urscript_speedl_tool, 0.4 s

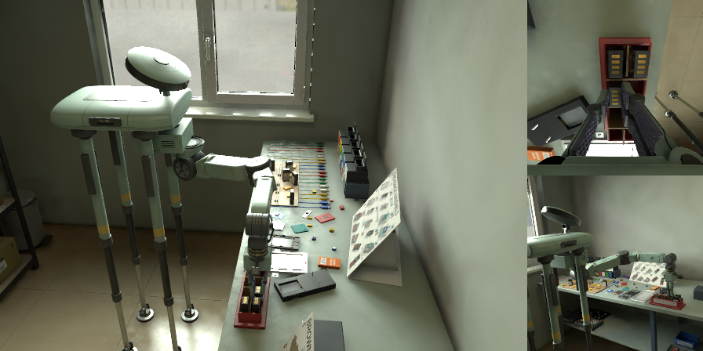R -17 953 1063, 0 100 0, -100 0 9, 19. Base. Camera 1809, 0 46 89, 100 0 0

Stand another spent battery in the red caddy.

speedl(in_tool([0.000, 0.000, 0.001, 0.00, 0.00, 0.00]), a=5)
rq_move(182)
set_base([0.000, 0.000, 0.000])
